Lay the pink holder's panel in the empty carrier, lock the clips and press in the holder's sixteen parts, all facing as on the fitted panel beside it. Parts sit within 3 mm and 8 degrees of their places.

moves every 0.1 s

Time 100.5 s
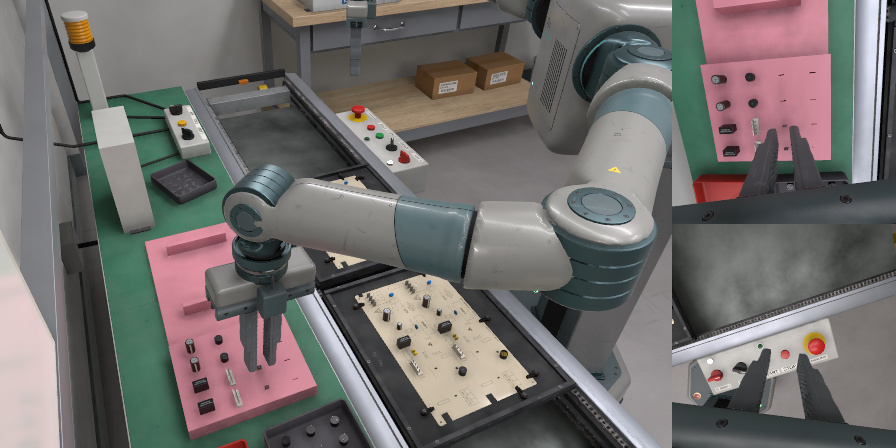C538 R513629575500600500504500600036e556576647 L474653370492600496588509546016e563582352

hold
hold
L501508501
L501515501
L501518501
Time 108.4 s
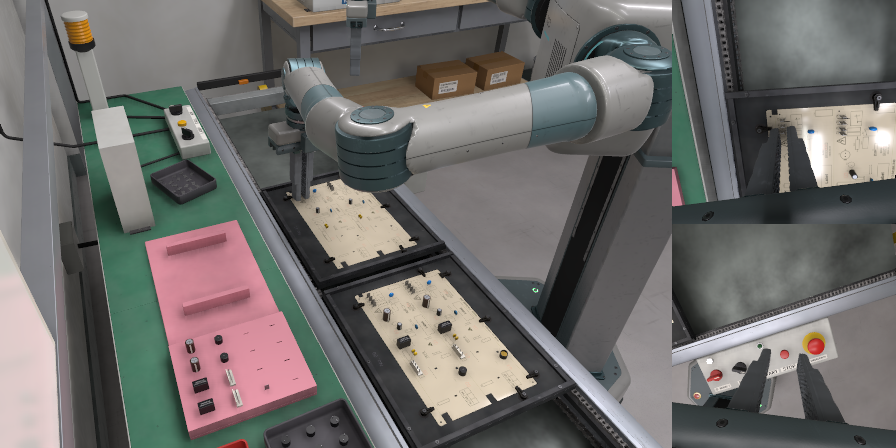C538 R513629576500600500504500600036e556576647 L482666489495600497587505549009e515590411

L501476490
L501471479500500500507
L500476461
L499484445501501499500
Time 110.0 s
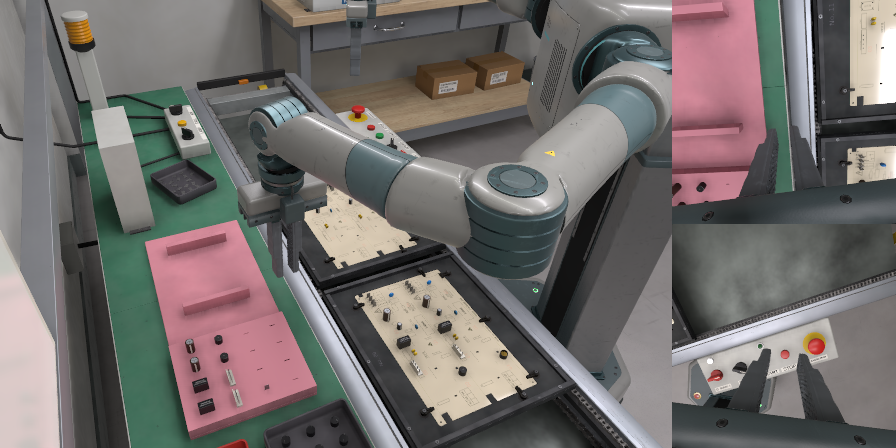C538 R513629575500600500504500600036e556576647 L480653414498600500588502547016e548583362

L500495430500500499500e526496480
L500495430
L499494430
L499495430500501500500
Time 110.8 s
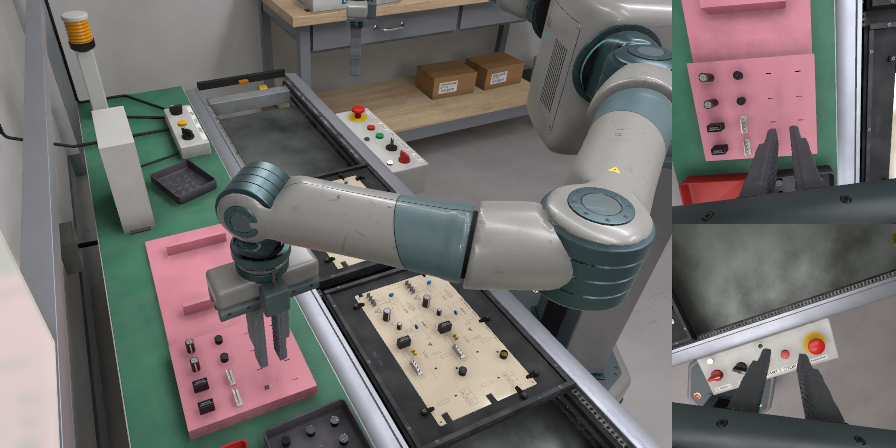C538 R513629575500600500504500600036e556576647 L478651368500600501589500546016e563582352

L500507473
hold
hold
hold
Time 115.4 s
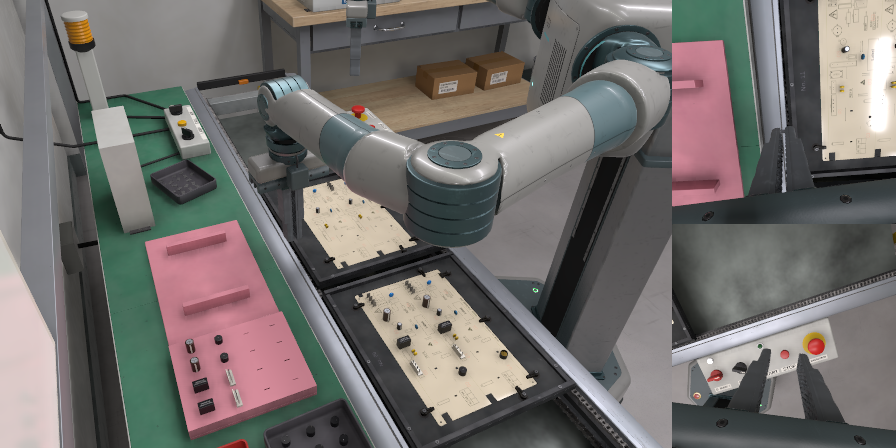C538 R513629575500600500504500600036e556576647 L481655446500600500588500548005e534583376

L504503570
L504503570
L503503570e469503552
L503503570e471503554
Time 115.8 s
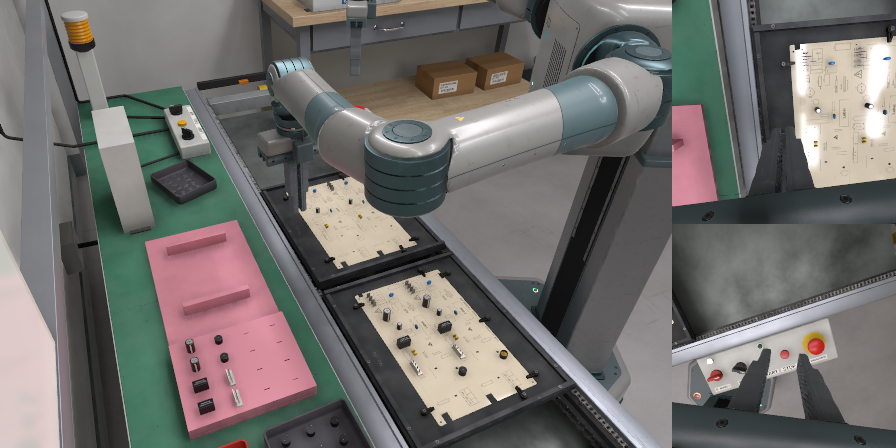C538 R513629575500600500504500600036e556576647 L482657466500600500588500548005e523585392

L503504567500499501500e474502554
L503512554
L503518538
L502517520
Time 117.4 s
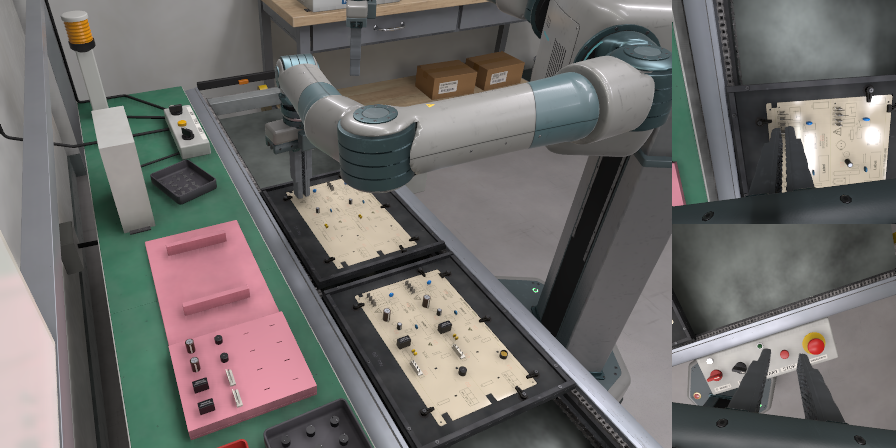C538 R513629576500600500504500600036e556576647 L483663488500600500587500549005e515588409

L501506499
L501507499
L501506499
L501504499
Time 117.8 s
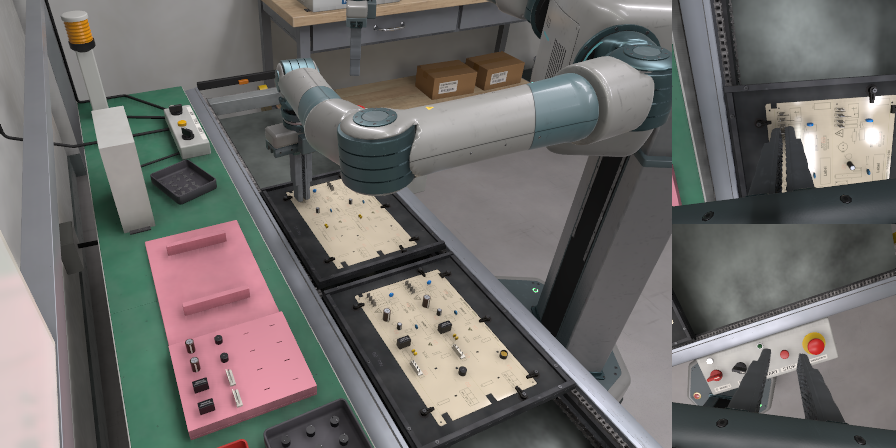C538 R513629575500600500504500600036e556576647 L483665488500600500587500549005e515589409

L501504499
L501503499
L501503499
hold
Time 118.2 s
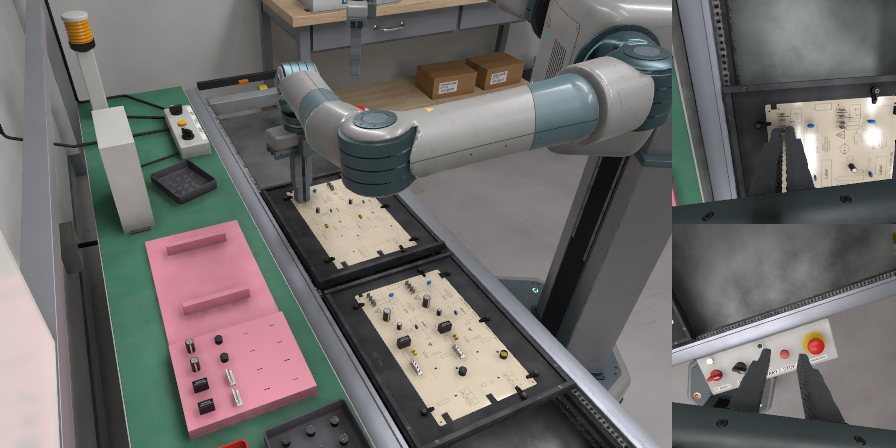C538 R513629576500600500504500600036e556576647 L483666488500600500587500549005e515590409

hold
L501501499
L501501499500500500514
L501500499500500500504
hold
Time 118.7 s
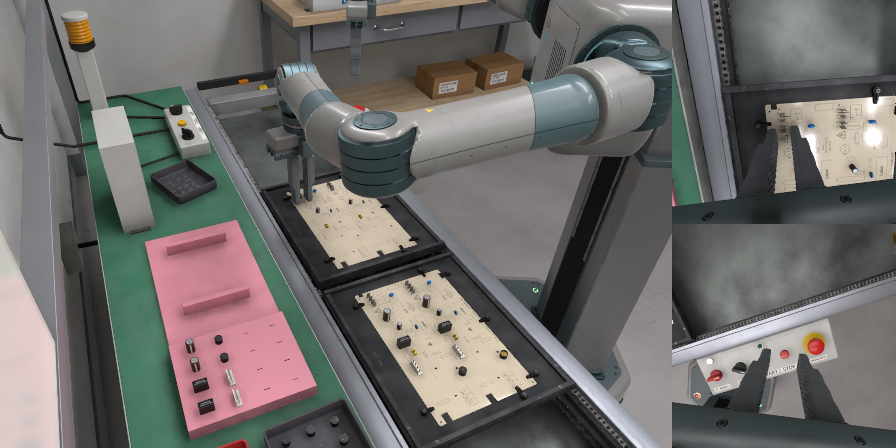C538 R513629576500600500504500600036e556576647 L483667488500600500587500549009e515590409

hold
hold
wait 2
L501493499
L501485498
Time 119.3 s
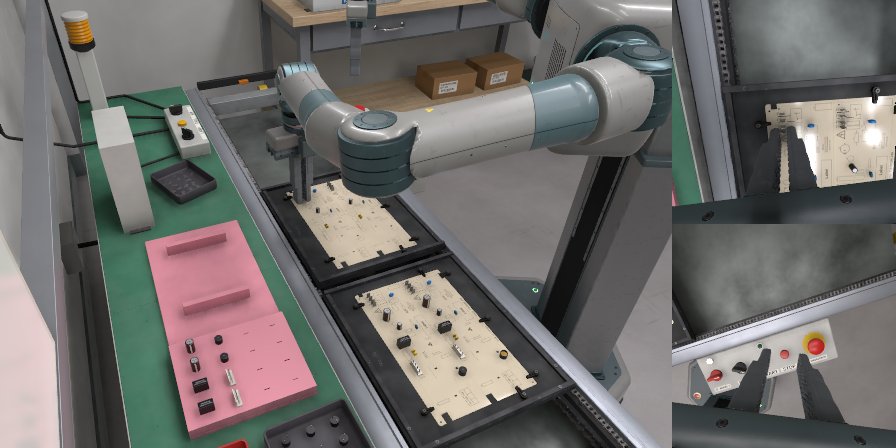C538 R513629575500600500504500600036e556576647 L483666488500600500587500549009e515590409

L499475490
L496471479500501500513
L491475461
L488484445500502500500
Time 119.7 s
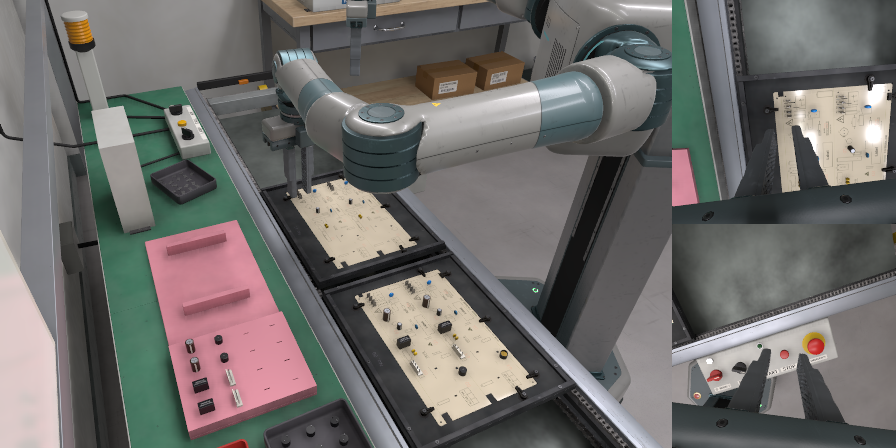C538 R513629576500600500504500600036e556576647 L482658482500600500588500548022e517585404

L485491434
L484493430500502500500
L484494429
L484493430500502500500e523494463
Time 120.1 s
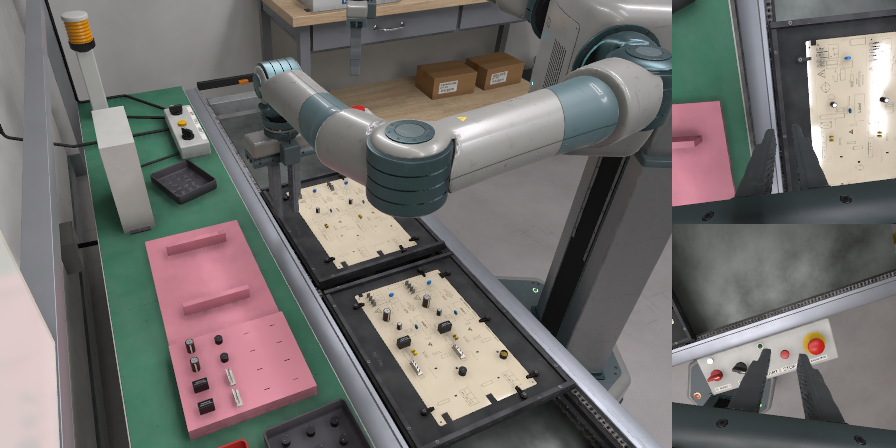C538 R513629575500600500504500600036e556576647 L476655460500600501589500546022e524584389

L484494430499502500500
L484494430499502500500
L484494430499502500500
L484494430
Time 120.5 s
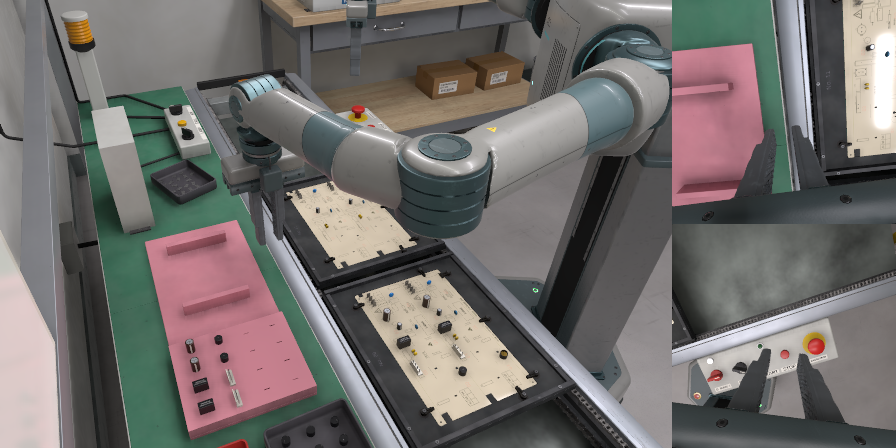C538 R513629575500600500504500600036e556576647 L470654436500600500590500544022e532583378

L484493430500502500500
L484494430
L484494430500502501500
L484494430499502501500
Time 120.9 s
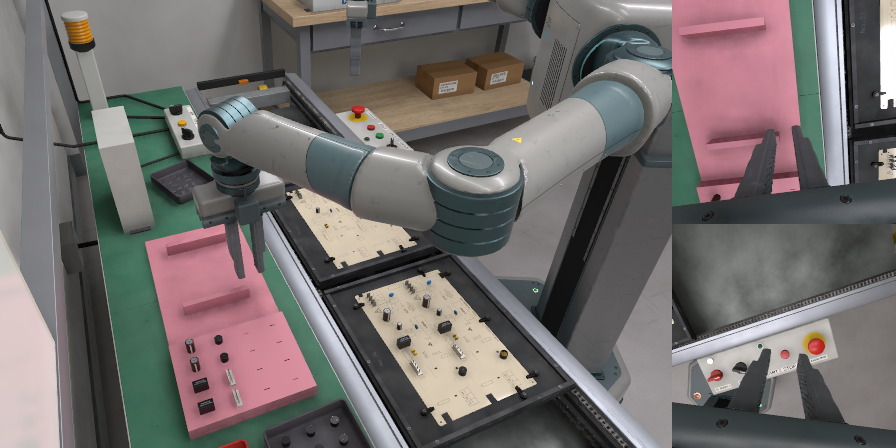C538 R513629575500600500504500600036e556576647 L464652413501600501591499543022e539582371

L484494431499502501500
L484494433499502500500
L487500442e501498499
L490506454499501501500
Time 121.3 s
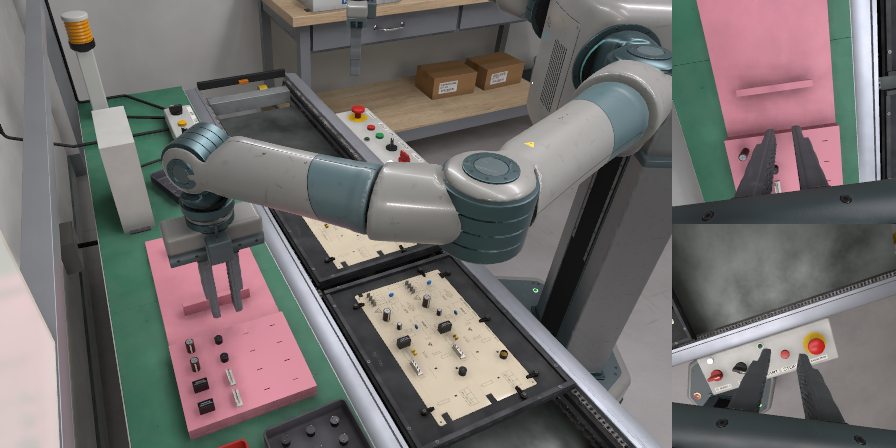C538 R513629575500600500504500600036e556576647 L459651391501600501591499540022e541582368

L494507472499501501500
hold
hold
hold
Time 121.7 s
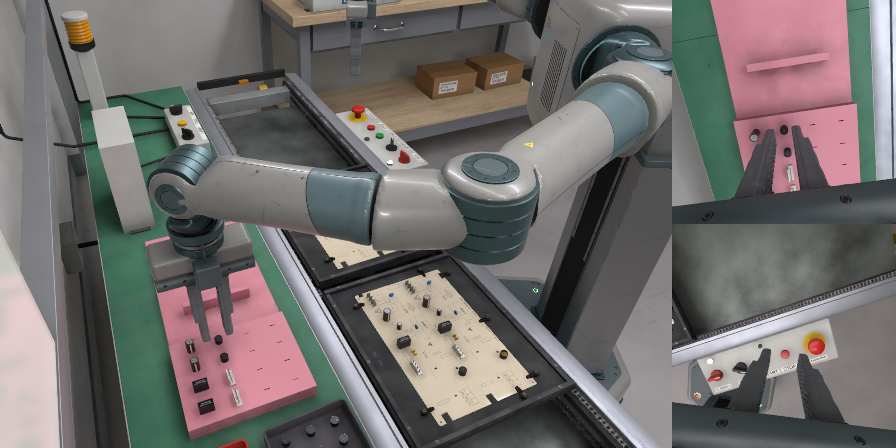C538 R513629575500600500504500600036e556576647 L457653383500600501592500540022e541582368

hold
hold
hold
L501498502
hold
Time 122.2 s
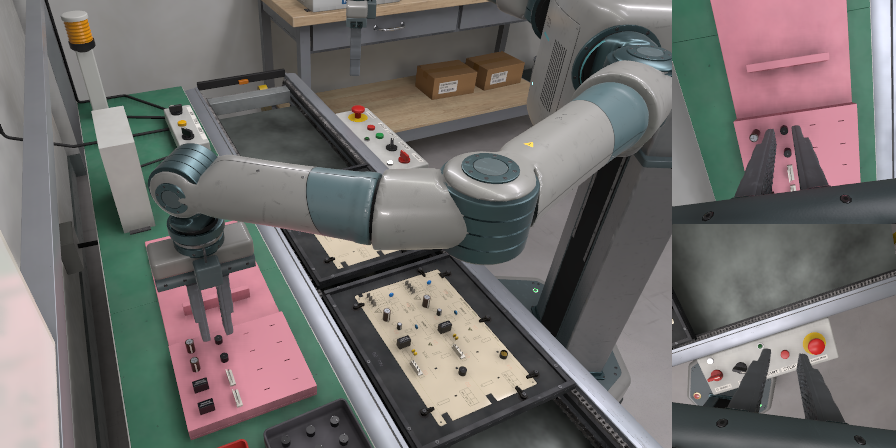C538 R513629575500600500504500600036e556576647 L457653384500600500592500540022e541582368

hold
hold
hold
L502507500
L501515500
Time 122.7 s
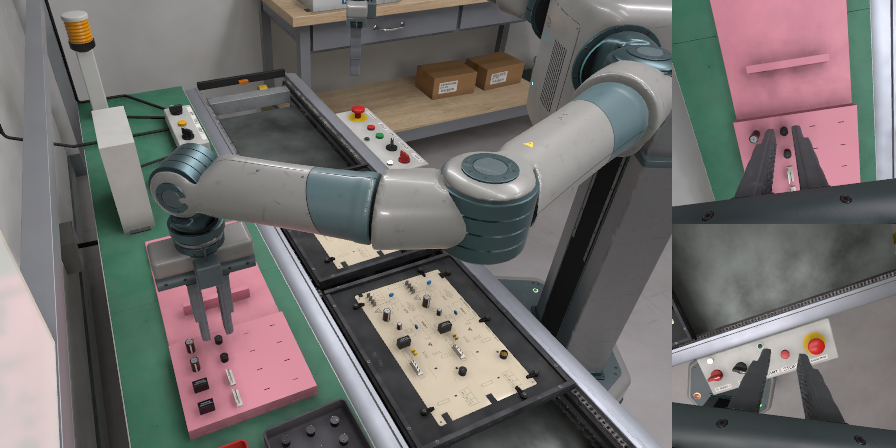C538 R513629575500600500504500600036e556576647 L457654384500600500592500540022e541582368

L502517500
L501512501
L501506501
hold
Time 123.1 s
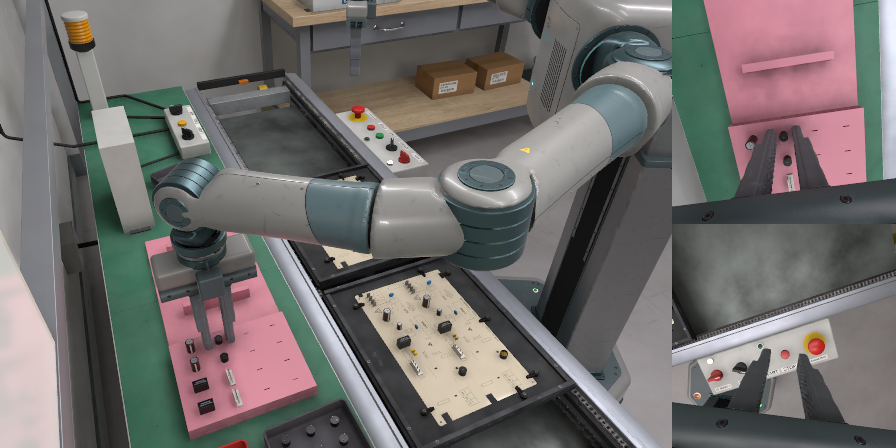C538 R513629575500600500504500600036e556576647 L457658384500600500592500540022e541584368

hold
hold
L501498500500500500487
hold
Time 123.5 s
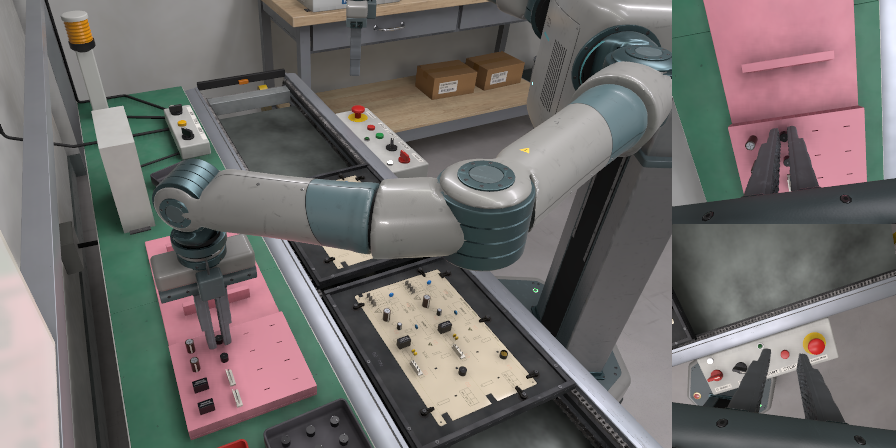C538 R513629575500600500504500600036e556576647 L457658384500600500592500540011e541585368

hold
hold
L501499501500500500497
L501499501500500500507
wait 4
L501496500
L501494500
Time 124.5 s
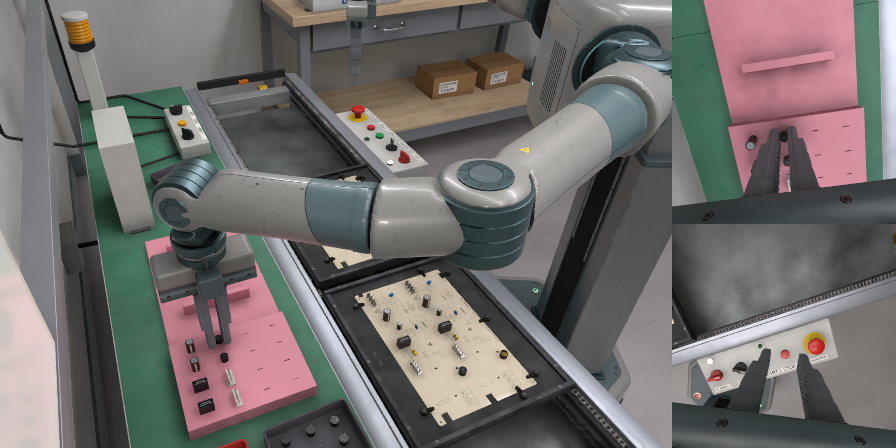C538 R513629575500600500504500600036e556576647 L457658384500600500592500540011e541585368

L501489500
L503486502
L508481508
L516480517
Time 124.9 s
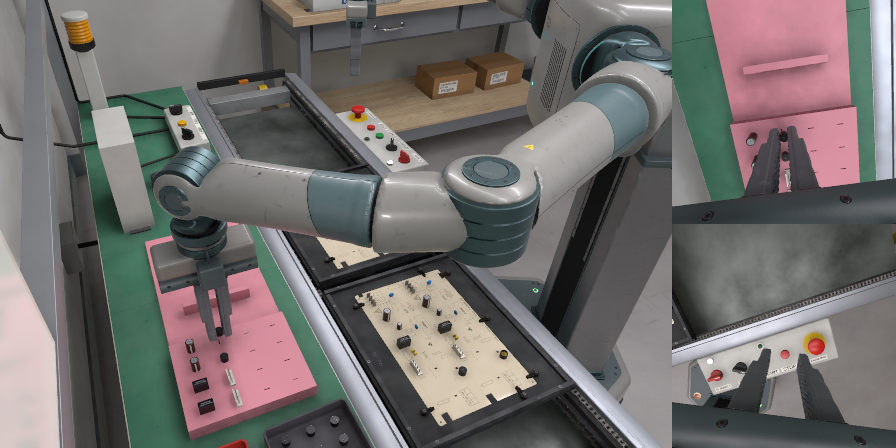C538 R513629575500600500504500600036e556576647 L457654384500600500592500540011e541583368

L528486529500499500500
L538494540
L544501547
L546503550
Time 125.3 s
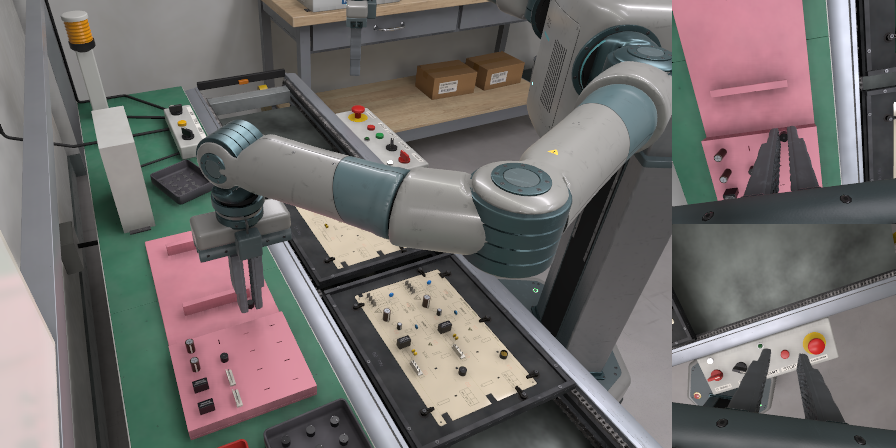C538 R513629575500600500504500600036e556576647 L470651398499600500591501540011e547582363

L547504550
L547504550e507500494
L547504550501499499500
L547504551
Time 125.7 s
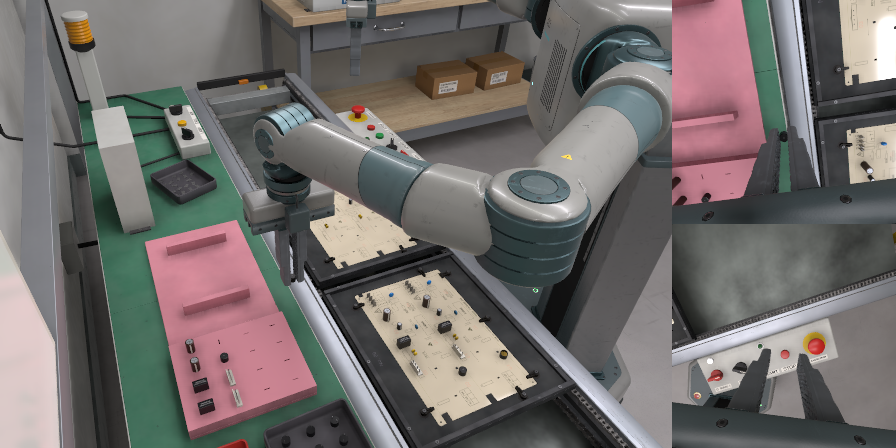C538 R513629575500600500504500600036e556576647 L483653412499600500591501541011e551582360

L547504550
L547505550
L547505550
L547505551
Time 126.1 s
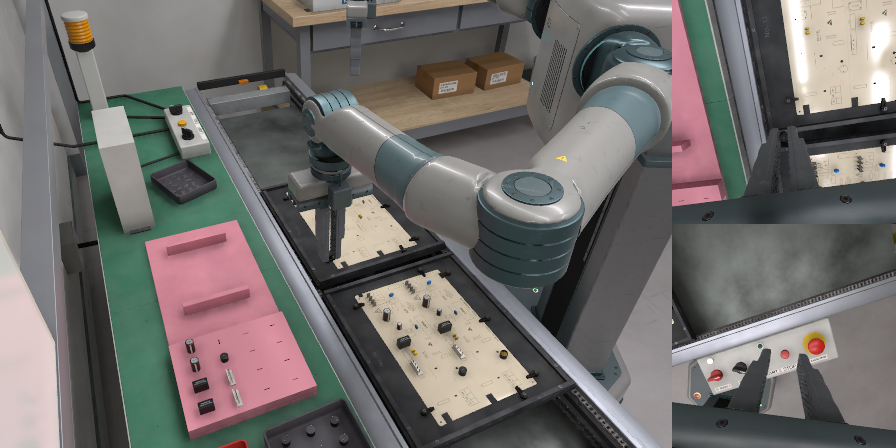C538 R513629575500600500504500600036e556576647 L500654430499600500591501541011e550583360

L547505551e482502515
L547505550500499499500
L546504550
L547504550
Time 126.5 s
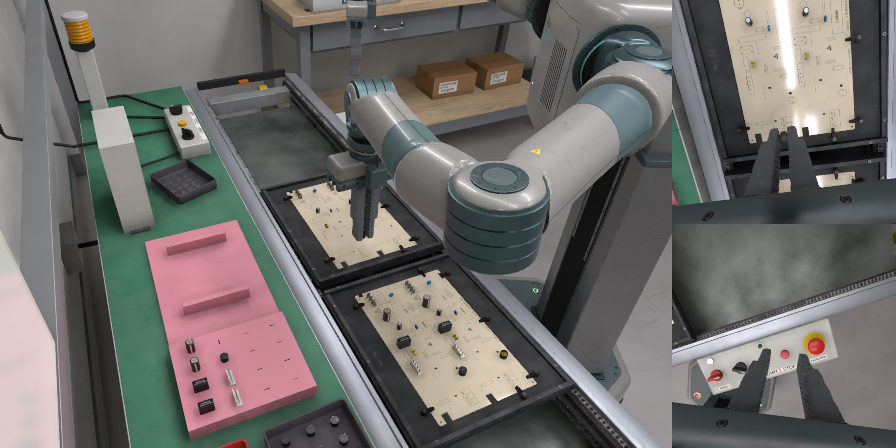C538 R513629575500600500504500600036e556576647 L514656445499600499591501542011e544584366

L546504550
L545506547
L536513538e474511530
L526520526e482513522
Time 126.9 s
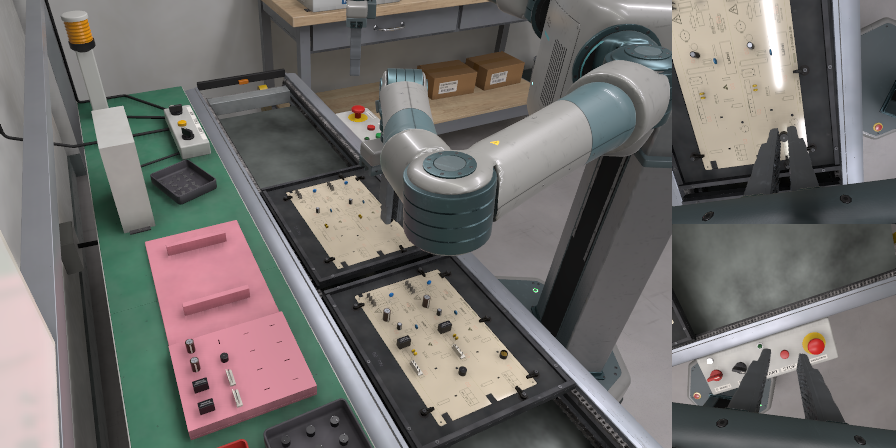C538 R513629575500600500504500600036e556576647 L529659462500600499591501542011e534587376

L514517514
L507510506501499500500
hold
hold
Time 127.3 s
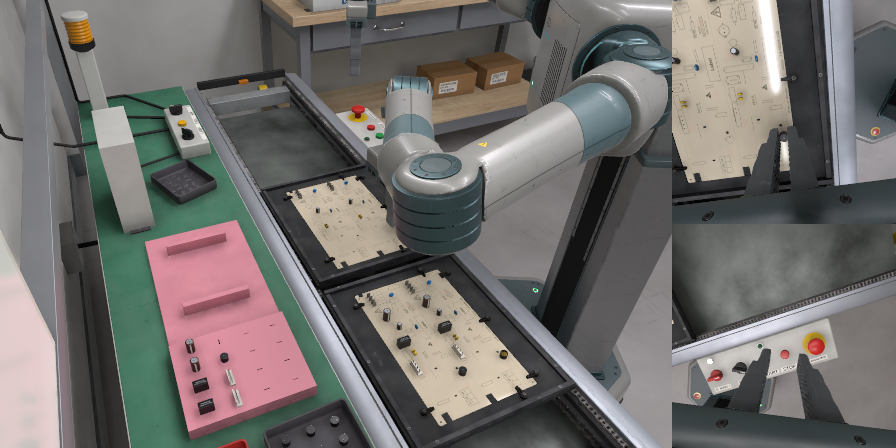C538 R513629575500600500504500600036e556576647 L532663464500600500590500543011e531589380

hold
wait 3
L500500499
L500500498
hold
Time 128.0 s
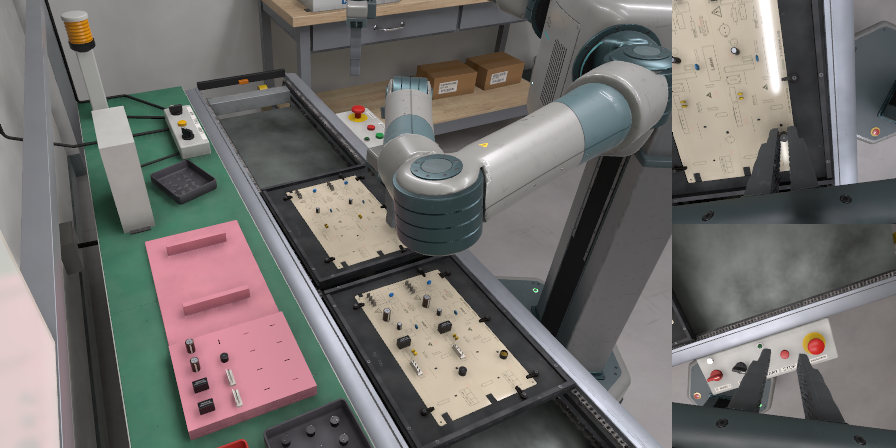C538 R513629575500600500504500600036e556576647 L531663464500600500590500543011e531590379

hold
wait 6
L501503500
L501506501
L501507501
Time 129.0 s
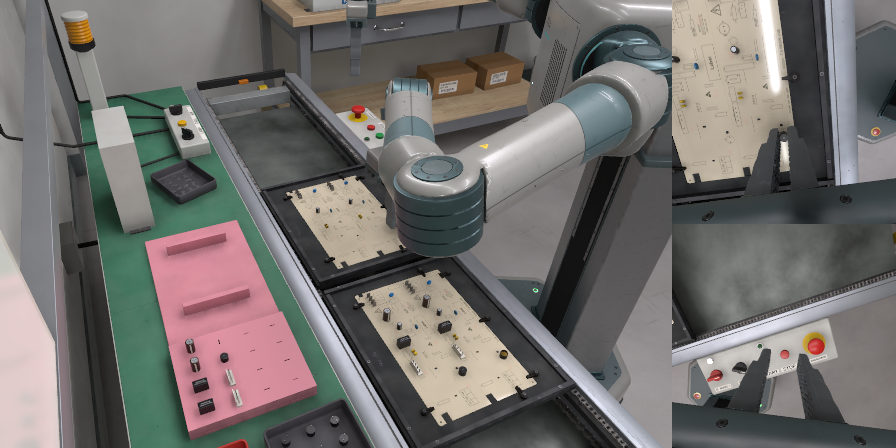C538 R513629575500600500504500600036e556576647 L531664464500600500590500543011e532590379

L501506500
L501505500
L501504499
L501504499
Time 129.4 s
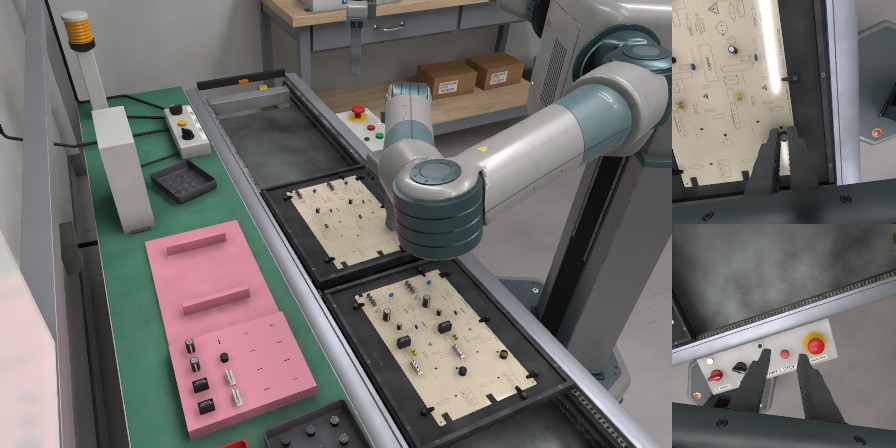C538 R513629575500600500504500600036e556576647 L531666464500600500590500543011e532591379

L501505499
hold
hold
hold
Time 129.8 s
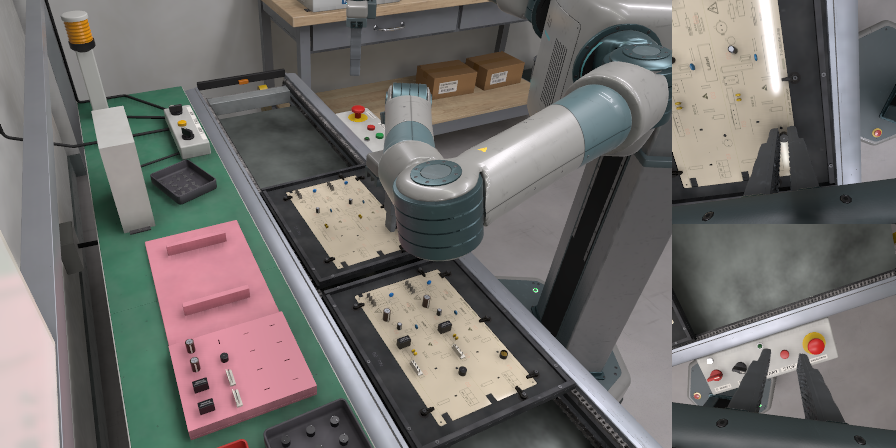C538 R513629575500600500504500600036e556576647 L531666464500600500590500543011e532592379

L502502499
L502501499500500500515
L502501499500501500507
hold
L501499500
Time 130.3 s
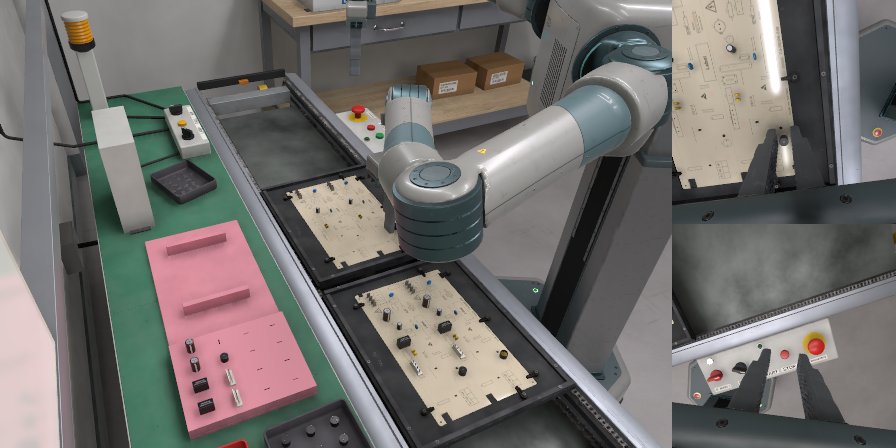C538 R513629575500600500504500600036e556576647 L531666464500600500591500542018e532592379

hold
hold
L501492500
L500485499
L496476493
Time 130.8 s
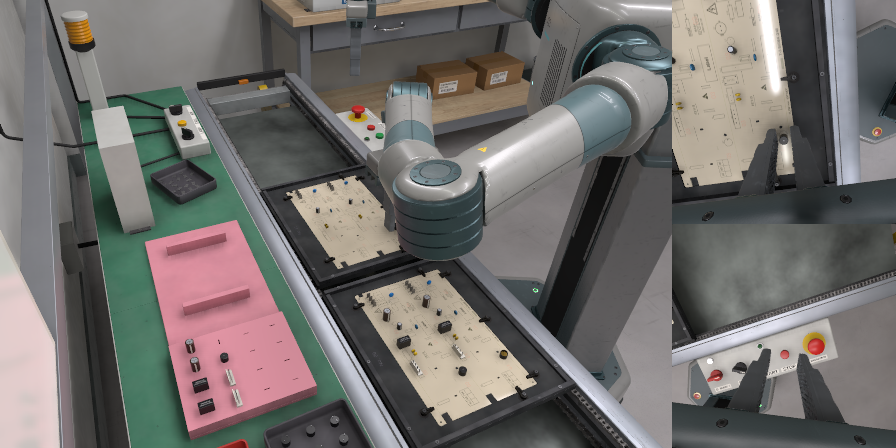C538 R513629575500600500504500600036e556576647 L531665464500600500591500542018e532591379

L489472485500500500504
L478476471
L468484458
L461491449
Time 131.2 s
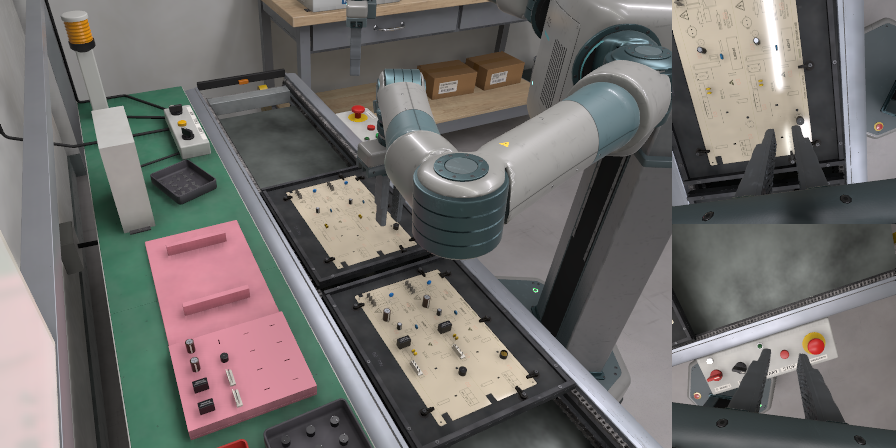C538 R513629576500600500504500600036e556576647 L527657458500600500591500542022e537586372

L459494446e532492469
L458495445e529491474
L458494446e526494478
L458494446e523496481
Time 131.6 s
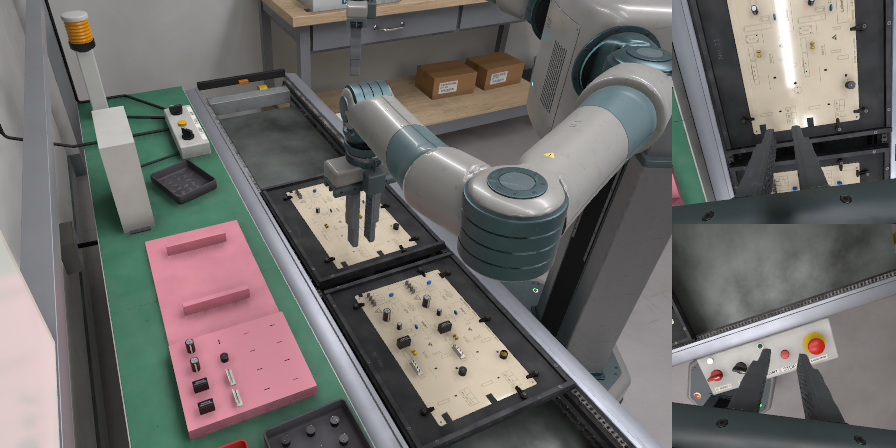C538 R513629575500600500504500600036e556576647 L511655438500600501591499542022e548583362

L458494446499501501500
L458495446
L458494446
L458494446
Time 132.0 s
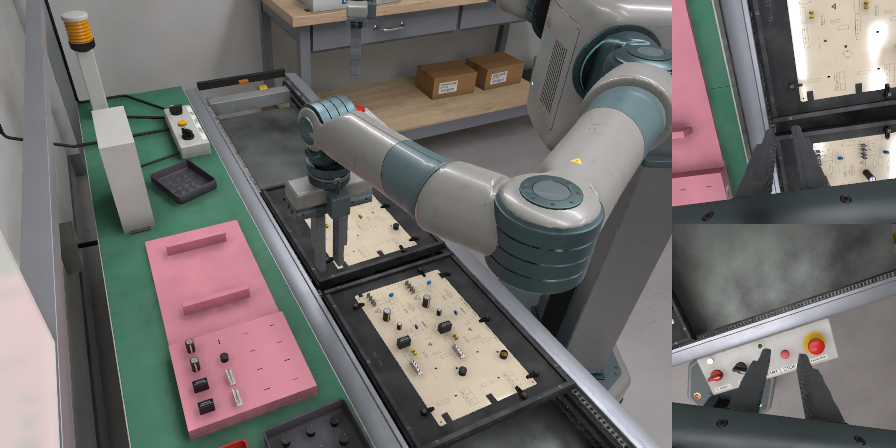C538 R513629575500600500504500600036e556576647 L496654420500600501591499541022e554582357

L458494446
L458495446499501501500
L458495446
L458494446e489497507
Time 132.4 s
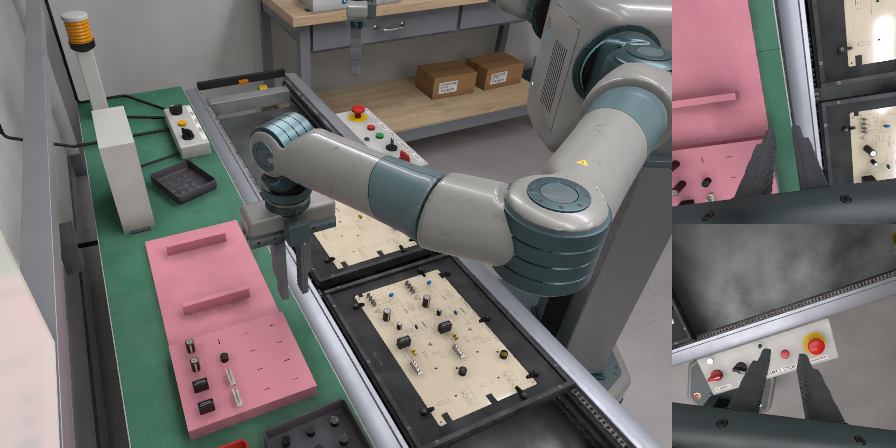C538 R513629575500600500504500600036e556576647 L482652402500600501591499541022e554582357

L458494447e486496510
L458494447
L459495449
L465501456499501501500
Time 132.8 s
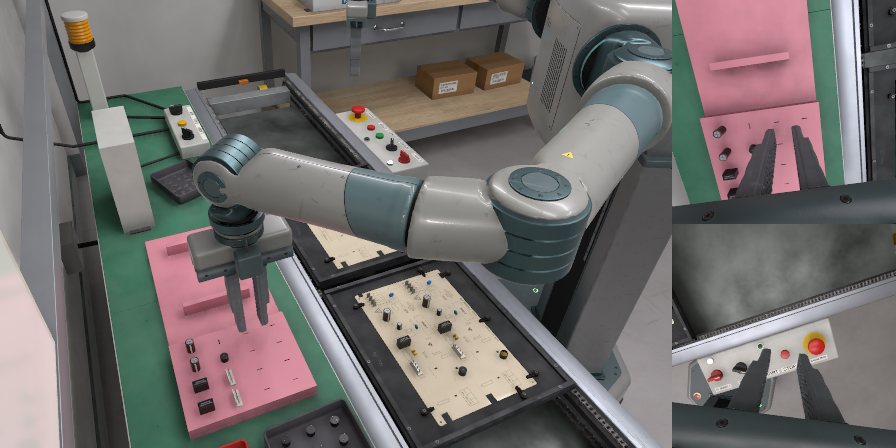C538 R513629575500600500504500600036e556576647 L470651386501600501592499540022e550581360

L473506466
L484508480
L492504491499500501500
hold
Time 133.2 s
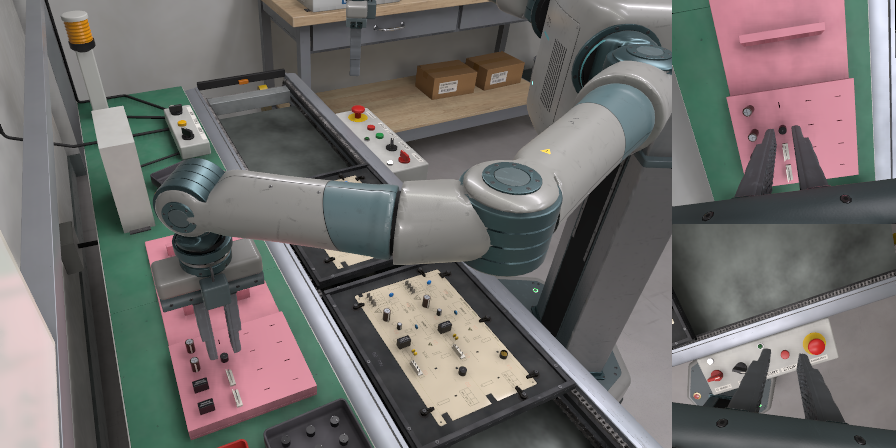C538 R513629575500600500504500600036e556576647 L461653375500600501592499540022e545582364

hold
hold
hold
hold
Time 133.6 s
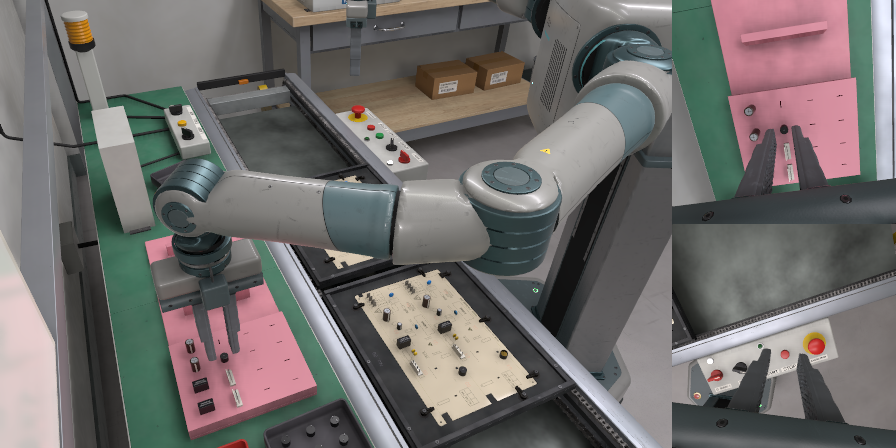C538 R513629575500600500504500600036e556576647 L460653375500600500592500540022e545582364

hold
L501498502
hold
L501498502
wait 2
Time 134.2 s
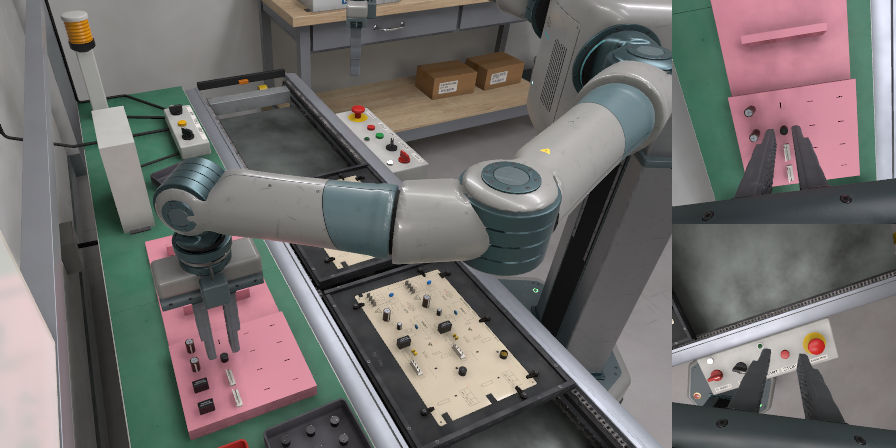C538 R513629575500600500504500600036e556576647 L460653375500600500592500540022e545582364

L501507501
L501515501
L501517501
L501512501
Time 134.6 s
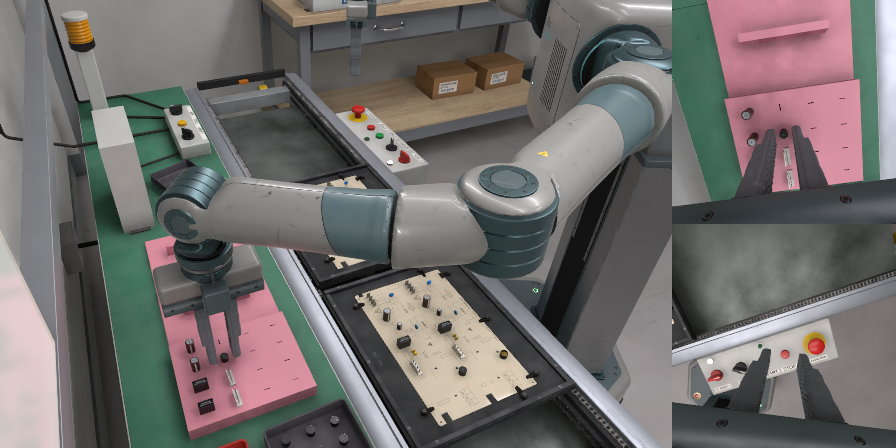C538 R513629575500600500504500600036e556576647 L460656375500600500592500540022e545584364

L501505501
hold
hold
hold
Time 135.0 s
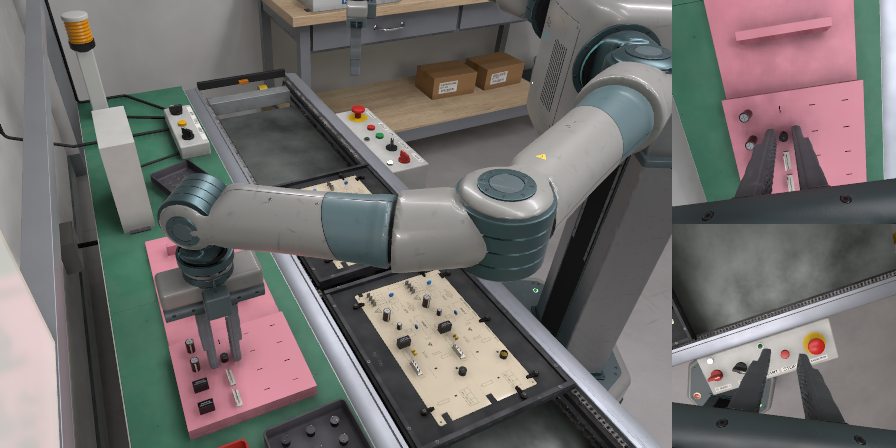C538 R513629575500600500504500600036e556576647 L460658376500600500592500540022e545585364

L501499500500500500487
hold
hold
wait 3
L501496501
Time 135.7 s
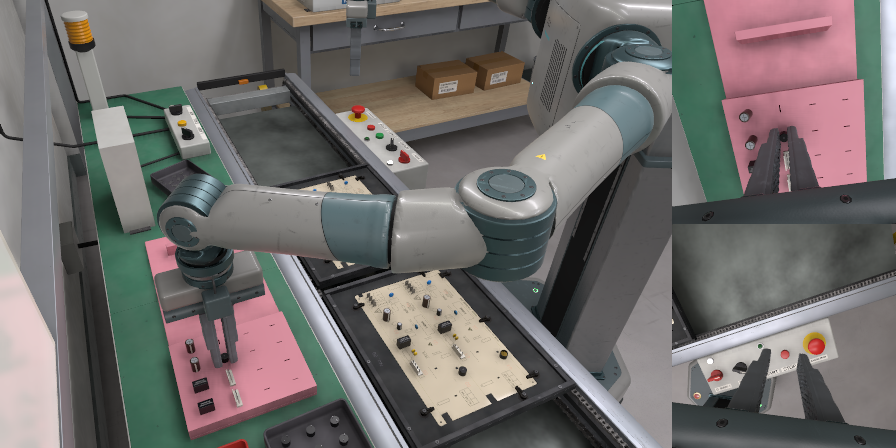C538 R513629575500600500504500600036e556576647 L460658375500600500592500540011e545585364

L501494501
L501489501
L502486502
L506481509
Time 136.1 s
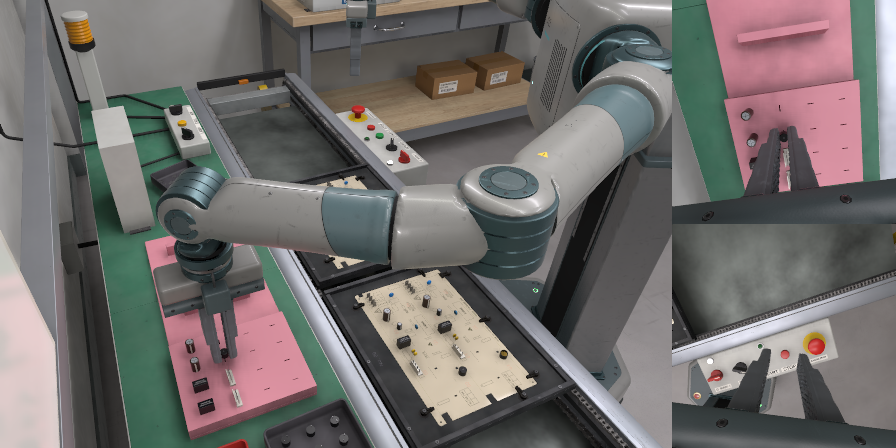C538 R513629575500600500504500600036e556576647 L460655376500600500592500540011e545584364

L513480518
L523486533
L531494544500499500500
L535501552e510499491
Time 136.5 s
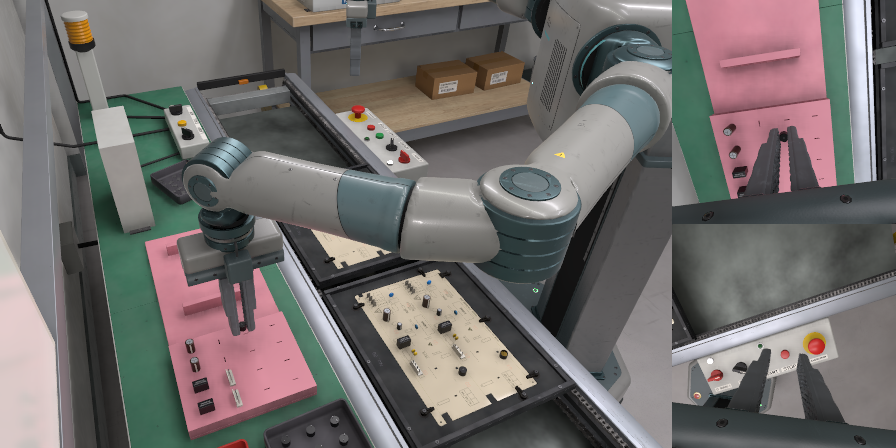C538 R513629575500600500504500600036e556576647 L468651387499600500592501540011e549582361

L537504555e507499494
L537505556
L538504556
L538505556501499499500
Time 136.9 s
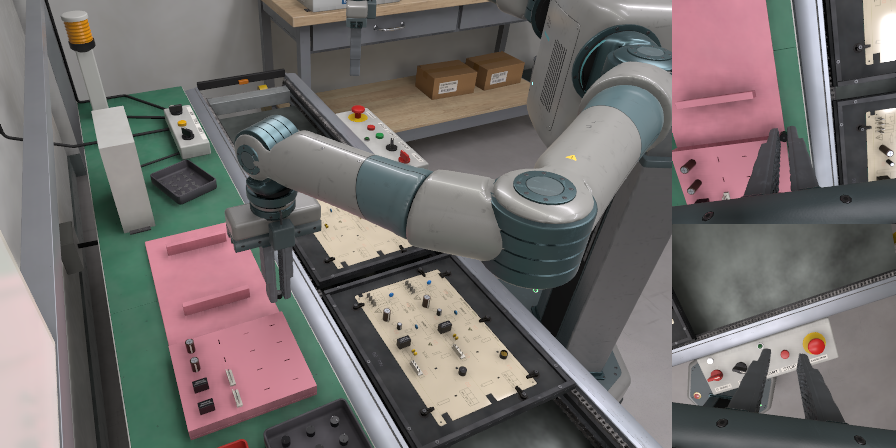C538 R513629575500600500504500600036e556576647 L480653405499600500591501541011e552582359

L538505556
L538505556
L538505556
L538505556e485502512
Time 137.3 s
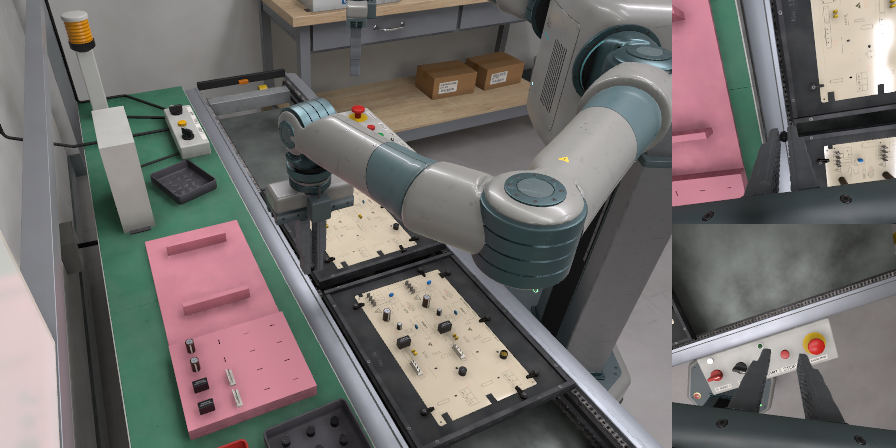C538 R513629575500600500504500600036e556576647 L492655423499600500591501541011e550583360

L538505557e481503516
L537505557e478503519
L537505556501499499500e477504520
L537505555e474505525
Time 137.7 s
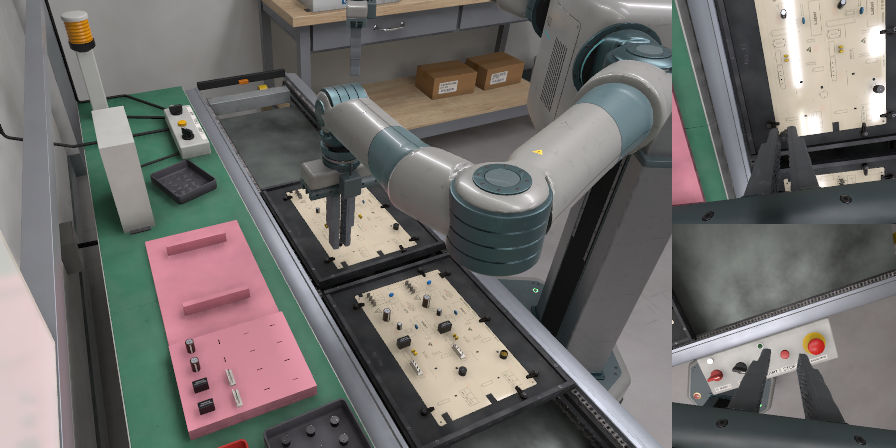C538 R513629575500600500504500600036e556575647 L504657442500600500591500542011e544584365

L536506553e473507527
L530513543e476509526
L521520530500500500500
L511517515
